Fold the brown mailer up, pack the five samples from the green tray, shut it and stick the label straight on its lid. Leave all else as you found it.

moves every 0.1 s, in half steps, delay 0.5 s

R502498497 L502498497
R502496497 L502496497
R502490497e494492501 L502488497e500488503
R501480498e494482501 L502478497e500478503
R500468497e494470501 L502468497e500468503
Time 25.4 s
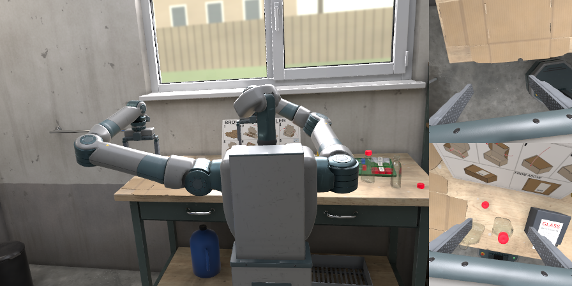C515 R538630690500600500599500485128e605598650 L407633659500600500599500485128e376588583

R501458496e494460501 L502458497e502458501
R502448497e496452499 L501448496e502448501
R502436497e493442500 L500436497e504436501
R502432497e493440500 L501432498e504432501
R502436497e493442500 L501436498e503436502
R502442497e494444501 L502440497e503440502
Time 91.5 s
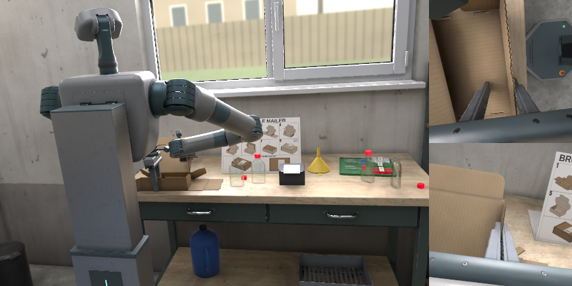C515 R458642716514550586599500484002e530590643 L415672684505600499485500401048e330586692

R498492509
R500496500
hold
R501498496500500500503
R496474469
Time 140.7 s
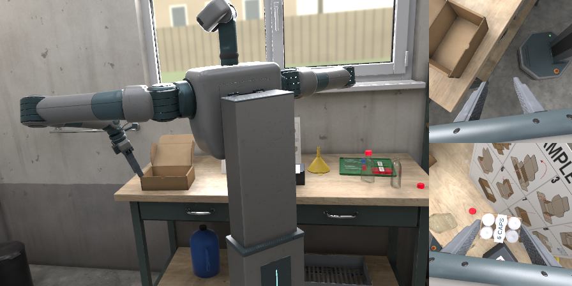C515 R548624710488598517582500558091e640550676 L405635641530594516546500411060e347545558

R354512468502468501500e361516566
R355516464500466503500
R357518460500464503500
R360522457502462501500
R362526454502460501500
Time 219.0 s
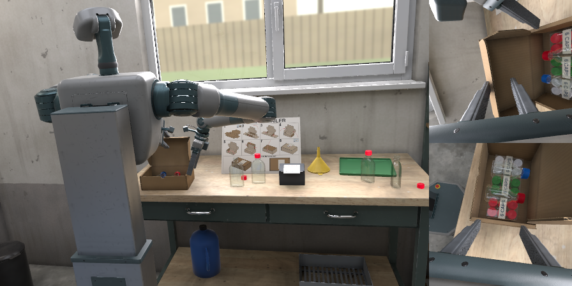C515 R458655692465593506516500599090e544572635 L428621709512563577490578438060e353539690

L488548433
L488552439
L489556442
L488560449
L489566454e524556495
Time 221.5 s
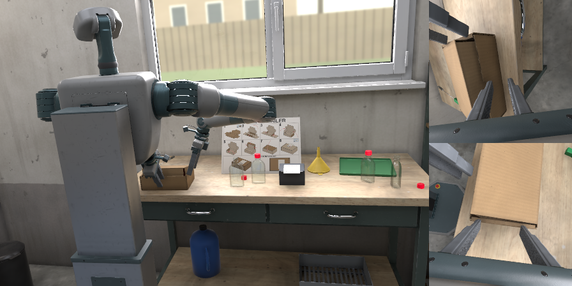C515 R458655692465593506516500599090e544572635 L422658669509582556487557419025e362569687

L514464571458500503500
L514504565473500500500
L508542546
L505562526
L501564508e507544498
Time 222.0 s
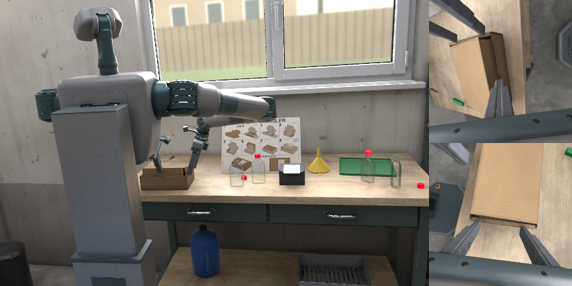C515 R458655692465593506516500599090e544572635 L423643677504593535484536408000e351549690

L499558502
L498540499
R499506494 L497516500
R498480493 L495480504498500499500
R500450493501500496497 L487450508495500496500
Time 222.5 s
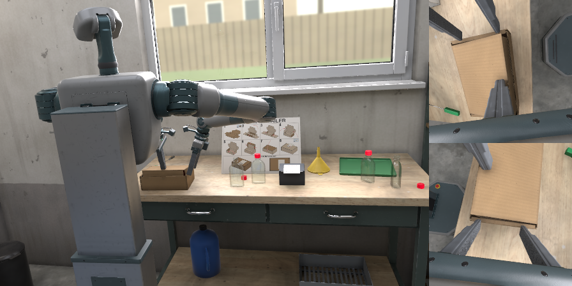C515 R458655692465593506516500599090e544572635 L425649686504597524484524404000e346551690

R514418491504500495500 L468440523490502487500
R536402482508502493496e537440478 L444444541484502478500
R566406472512504491500e557436450 L426456555477504470500
R588412466518504489497 L419460562475504466500
R608422463520504487500 L419460564474504465500
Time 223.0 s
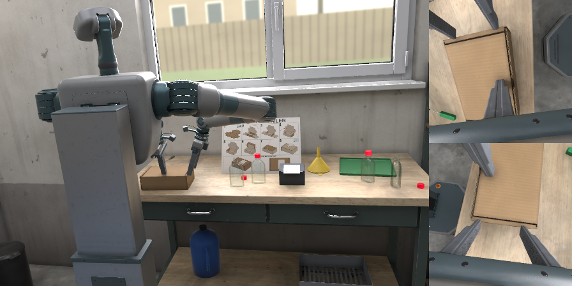C515 R458653692466594505516500599089e545571635 L424651687505597523484523404000e345552690

R619430462520504487500 L419460564474504465500
R628440463518504489500 L421460566474504465500
R632450464518504489500 L423462562475504466500
R634462465516504489500 L444472545484504475500
R635470466516504489500 L468484526491502486500
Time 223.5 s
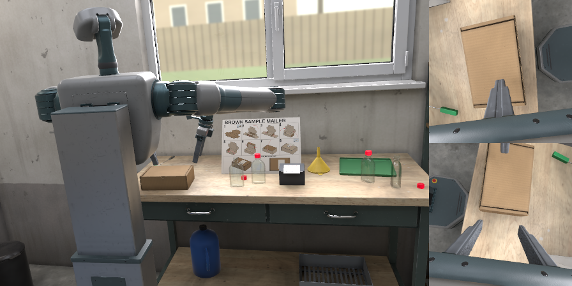C515 R471635687472595515518490598082e556560624 L411642697523597508485512402000e316547685

R640478467514504491500e539472382
R642484467514504491500 L496496502e500500500
R642488467514504491500 Le502496501
R641490466516504489500
R639494462516504489500
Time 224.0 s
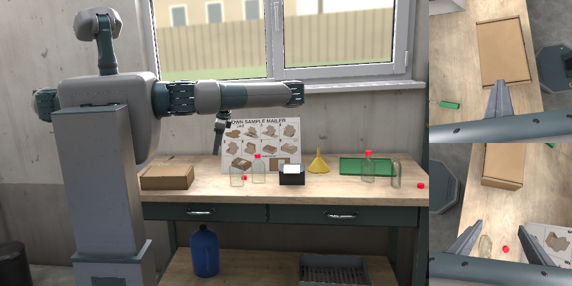C515 R497625681479594528519476595082e569553600 L398635708541591493484500401000e297550676

R637498458517504488500
R635504454517504488500
R634512448520506487497
R632518444521506486500
R629524442524506485495
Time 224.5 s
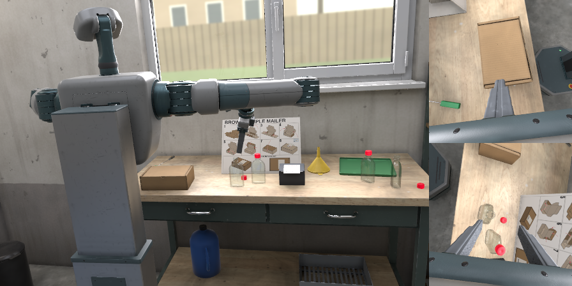C515 R526623675486591538520465592082e575548575 L398635708542591493484500401000e296550676

R624534441529508482500
R619542442534508478490
R594542451534508478500e484494428 Le504502501
R569538462531508478500
R546534472529506482500
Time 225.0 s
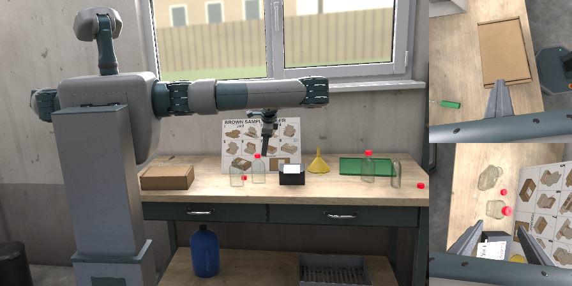C515 R553626666495586550520452585074e575546551 L398635708542591493484500401000e297550676

R535534476528506483500
R528532479524504485500
R516520485517502490500
hold
hold
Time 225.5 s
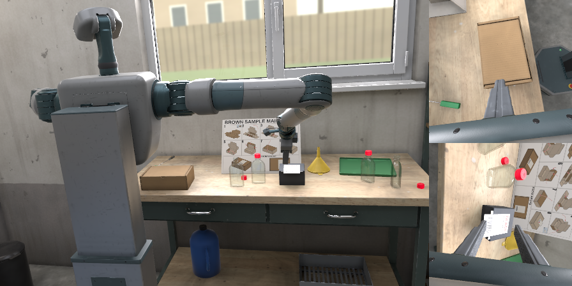C515 R571633658508574566516433573064e572544538 L398635708542591493484500401000e297550676

hold
hold
R498498499
hold
hold
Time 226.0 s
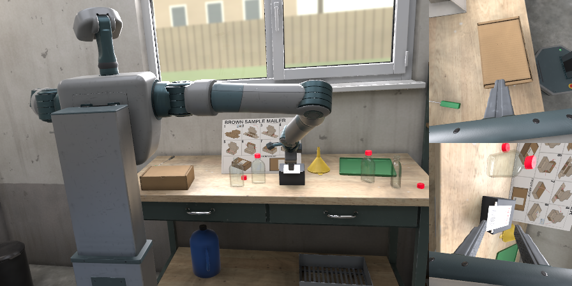C515 R576638654515564575513423563064e571549532 L398635708542591493484500401000e297550676

L498500496
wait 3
R500520513
R504542525500502500500
R505554536e521510578 L498498499
R507550540e520502587
R507544540
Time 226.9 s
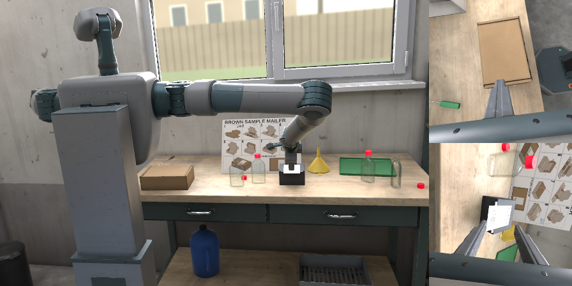C515 R576639655515564575513423563064e571549532 L398635708542591493484500401000e297550676

R507538538
R502524527 L498498496
hold
hold
hold
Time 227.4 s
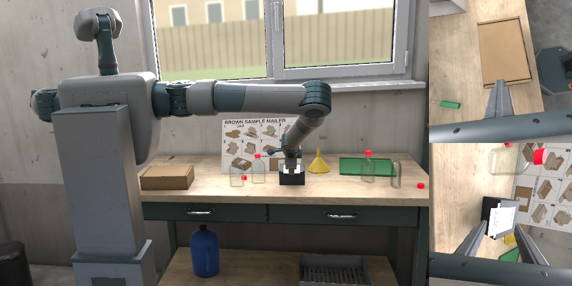C515 R577648661515564575513423563064e574550545 L398635708542591493484500401000e297550676

hold
R498498499500500500460
R498498499500500500460
R498498499500500500460
R501492506501500498464
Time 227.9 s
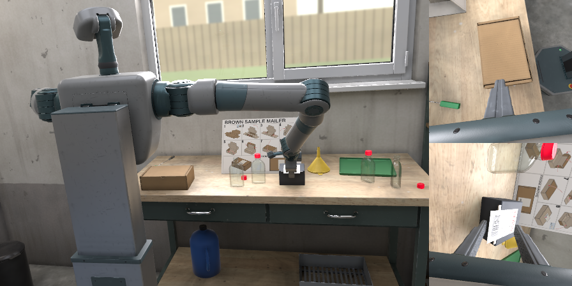C515 R578651665515564575513423563064e575550552 L398635708542591493484500401000e297550676

R500496507
hold
R497496498
R497486500
R498470506
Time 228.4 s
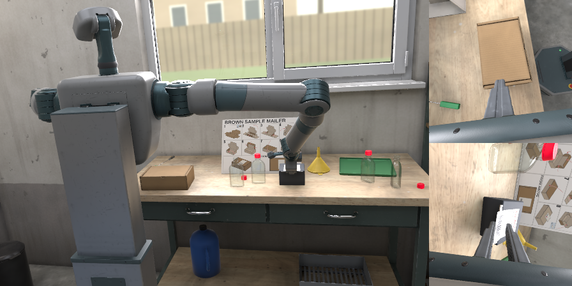C515 R578651665515564575513423563013e575550552 L398635707542591493484500401000e297550676

R502450511
R500440513
R502432511
R500426507
R498422506
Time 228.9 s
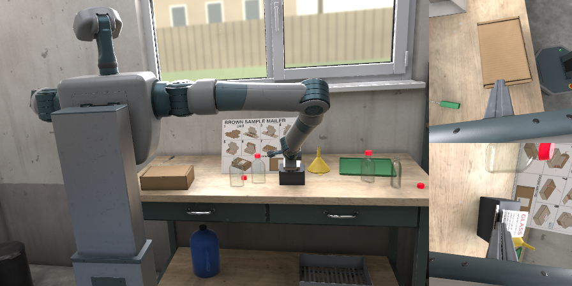C515 R578649666516564575513423563000e574550551 L398635708542591493484500401000e297550676

R499422502e495482474 Le502502504
R497442500
R497466498
hold
hold
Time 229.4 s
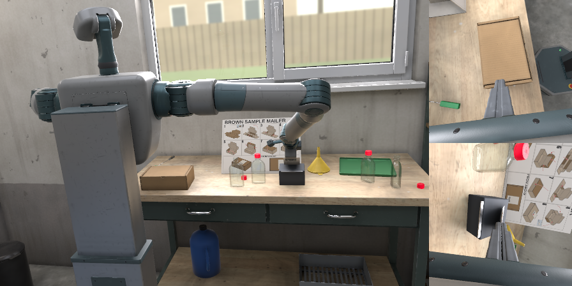C515 R579638668516565575513424563000e574549546 L398635708542591493484500401000e297550676

hold
hold
hold
hold
hold
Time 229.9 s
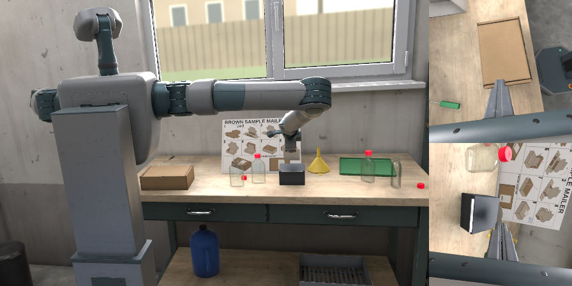C515 R579629668516565575513424563000e573547542 L398635708542591493484500401000e297550676

R497496498
hold
hold
R459474512
R422450527
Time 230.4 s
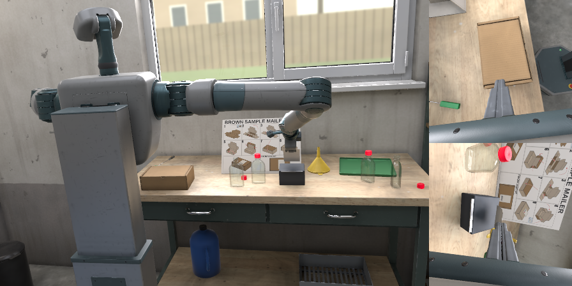C515 R579629668516564575513424563000e573547542 L398635708542591493484500401000e297550676

R391432538500498500500
R380426543500498500500
R378424543
R376424545
R375430544500498500500
R371440546
R368452549500496500500e506498622
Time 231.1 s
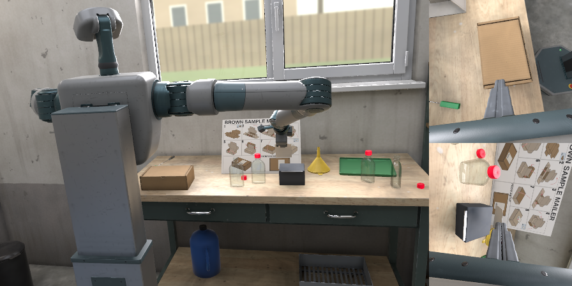C515 R567622672515564575513424563000e573547544 L398635708542591493484500401000e297550676

R365462554e500496640
R362474557e492494657
R362484557
R362492557
R362496557501498498500
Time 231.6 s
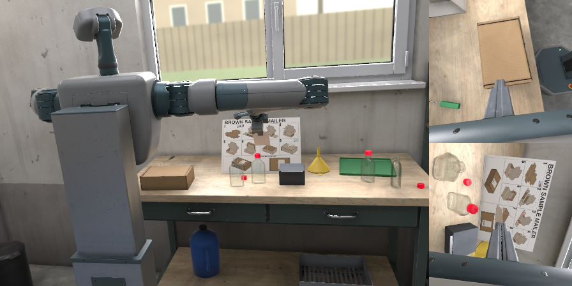C515 R543609682514565575512424563000e575547557 L398635708542591493484500401000e297550676

R362498557
R361500556e433506672
R362504547502498501500e424506661
R364512538
R368520523
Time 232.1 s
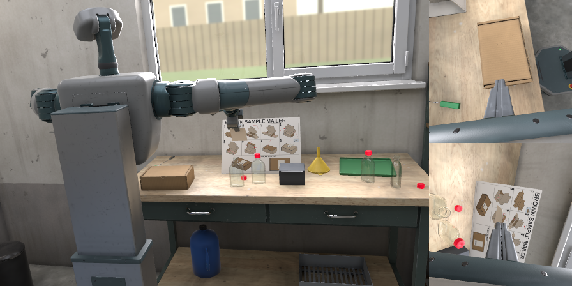C515 R516605693514565575512424564000e573547587 L398635708542591493484500401000e297550676

R373526512
R377534500
R384540491e404544601
R386544485e403546592
R390546480
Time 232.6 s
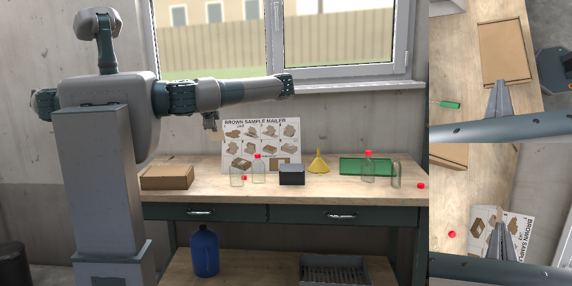C515 R486607704513564576511423563000e557549625 L398635708542591493484500401000e297550676

R390548477
R390548477
R391548478
R391548478e389554554
R392548477
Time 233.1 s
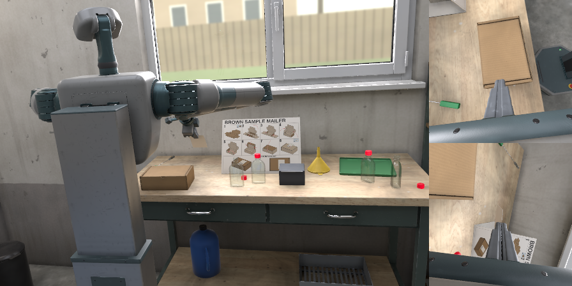C515 R463615703513564576511423563000e538558645 L398635708542591493484500401000e297550676

R397546478
R425532484
R458518489
R485506494
hold
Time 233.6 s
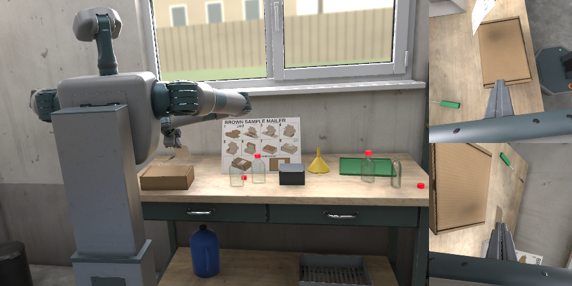C515 R443624699513564576511423563000e520568656 L398635708542591493484500401000e297550676

hold
hold
hold
hold
R504498498
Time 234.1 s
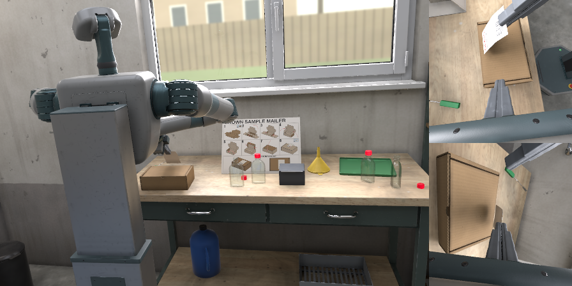C515 R431630697513564576511423563000e505575660 L398635708542591493484500401000e297550676

hold
hold
hold
R502498497
hold
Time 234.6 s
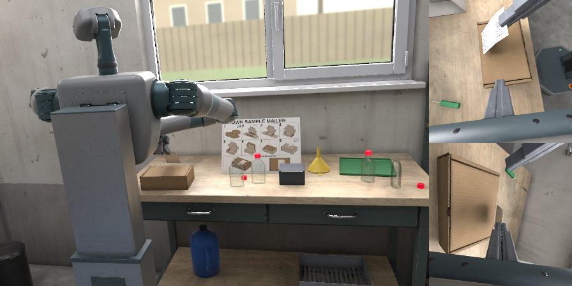C515 R431630697513564576511423563000e505576660 L398635708542591493484500401000e297550676

hold
R500520500 L533504500501500506500
R499538502500498500500 L566512502503500510500
R499550494 L595516504503500512500
R499548484 L605520504504498515500e618500549
R498546473e493528492 L604520501502498514500e624498545
R494544468 L601524498503498512500e620500537
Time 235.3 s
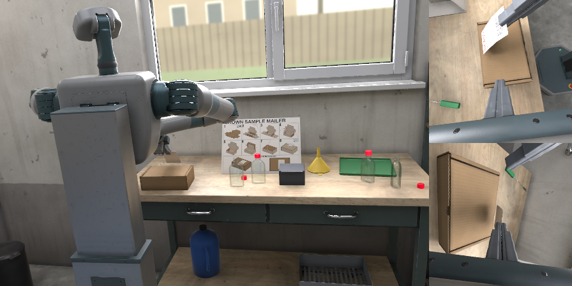C515 R432630697512564576511423563000e506576660 L398635708542591493484500401000e298550677

R496544469 L590530493
R496548472 L580536487504500505500
R497550478 L572542484
R498548483 L565546484502500501500
R498536489 L545544486
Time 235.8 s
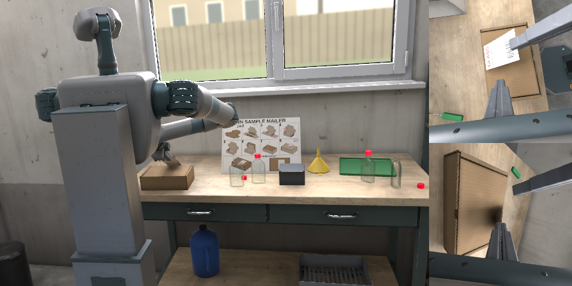C515 R431639695512564576510423563000e504582658 L416639709534594494484499401000e319549686

L524540491
L509534494
L502530497
L501522498
R501500498
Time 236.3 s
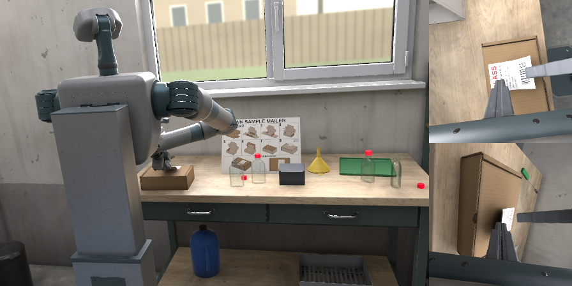C515 R430649691512564576510423563000e503589656 L431647707530595495484500401000e334555689

R500494503
R501488508497500500518
R501486508
hold
hold
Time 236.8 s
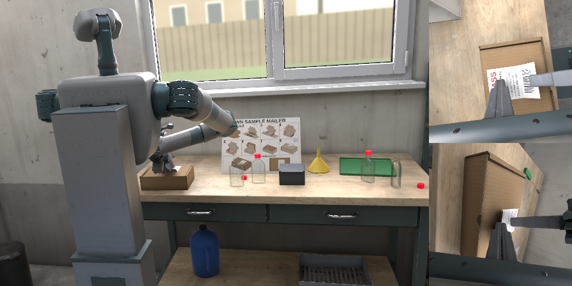C515 R430650690512564576510423563000e503589656 L433653707531595495485500401000e336558689

R500496497
R498490483
R495484466e492500501
R493480452e486504502
R497480448500500500505e489504502 L500506497
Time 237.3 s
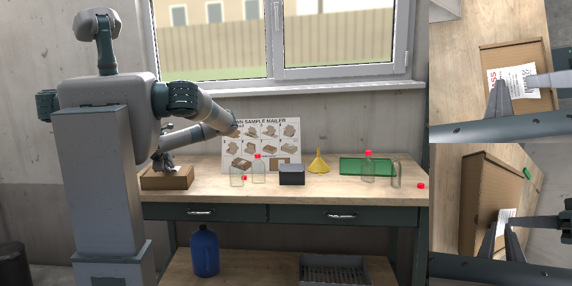C515 R430649691512564576510423564018e503588656 L433653707531595495485500401000e336558689

R524484455492500501500 L501492496
R557488468480500503506 L500476490e500480503
R582490477475500504500 L496472472
R593490480471500506505 L495476454
R596490479471500506500 L492494447
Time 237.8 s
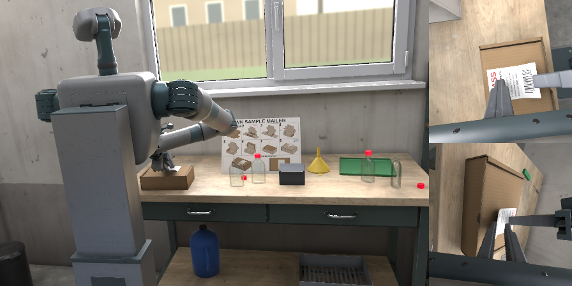C515 R430647687512564576510424564018e502588656 L433653707531595495485500401000e336558689

R596490479469500504506e617434450 L490510453
R594490481469500504500e614432445 L493522470
R589490482471500506500e605432444 L496528482
R565492486479502504500 L499522492
R536494492488502503500 L499510494
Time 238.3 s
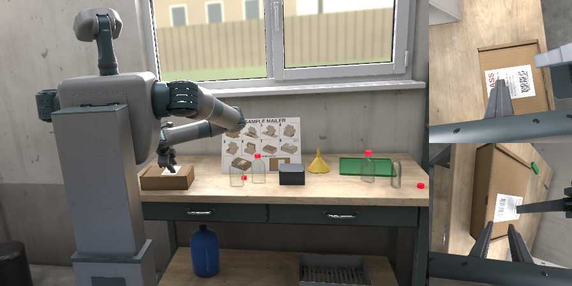C515 R442645681510575566511433574034e519582651 L433650703531595495485500401000e334554689

L499490494
L498474489
L494470471
R500498497 L492476451
L489496444
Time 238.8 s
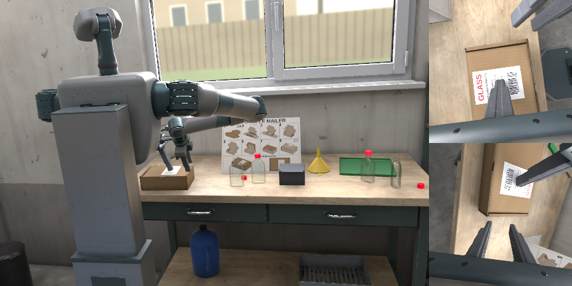C515 R459643678508586551513448585040e537571642 L432653698531595496485500401000e334556688

L490512450e498506499
L492524467
L496530482
hold
R501498498497498500504 L498508496
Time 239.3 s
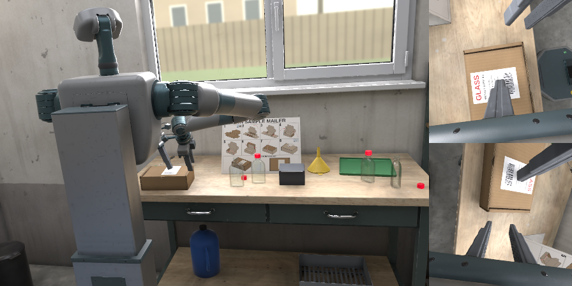C515 R460643678508587549514450585040e538571642 L431650693531595495484500401000e332554688

R508490499489498504500 L495480496
R519478502479498512504 L487454498499500502515
R526470502472496517500 L456432502500500503500
R527464500467496520504 L421428506501500506530e433440490
R526462499466496522500 L391432506501500508500
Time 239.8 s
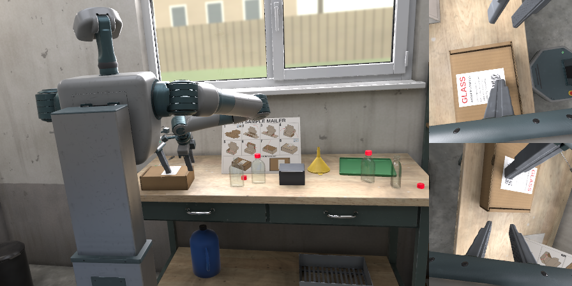C515 R460643678508587550514450585040e538570642 L430653688531595496485500401000e332556688

R524460501466496522504 L376438509501500508515
R524460501466496522500 L367440510500500510500
R526460502466496522504 L366442512500500510515
R526460502466496522500 L367444510500500510500e395454454
R524460501467496520500 L376446509500500510500e403456452
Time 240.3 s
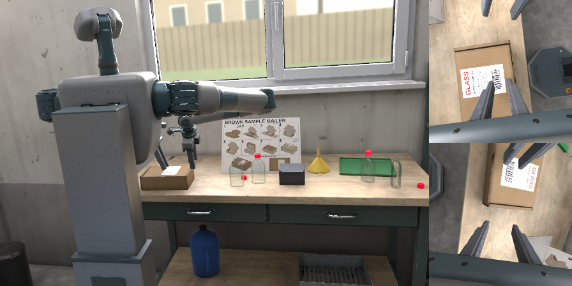C515 R465639678499594535515466593052e547561635 L423644689529596496485500401030e322547687

R517470500476498515500 L408460506e432468464
hold
R504492498
hold
L498498499
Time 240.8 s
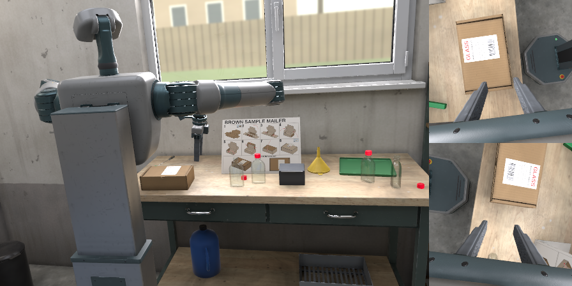C515 R470632679485598511516491598060e554553629 L397633691523597497485500401060e300538678

hold
hold
hold
hold
hold
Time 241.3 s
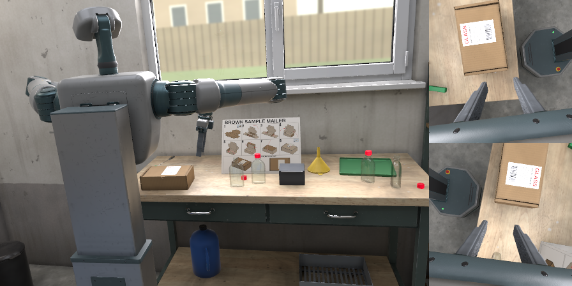C515 R472629679480598503515500599060e554552628 L388629692521598496485500401060e296536675

hold
hold
hold
hold
hold
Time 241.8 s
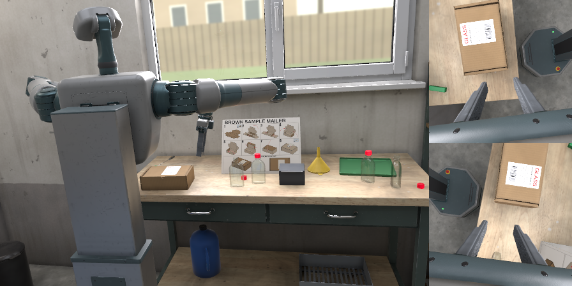C515 R472629679480598503515500599060e554552628 L388629692521598496485500401060e296536675

hold
hold
hold
hold
hold
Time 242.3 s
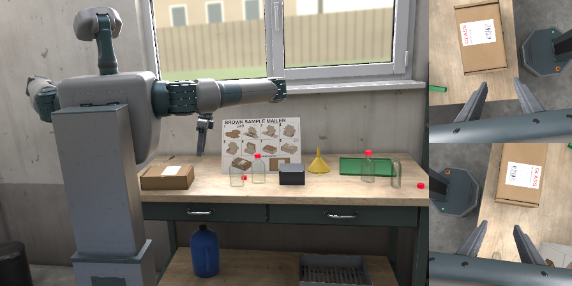C515 R472629679480598503515500599060e554552628 L388629692521598496485500401060e296536675

done
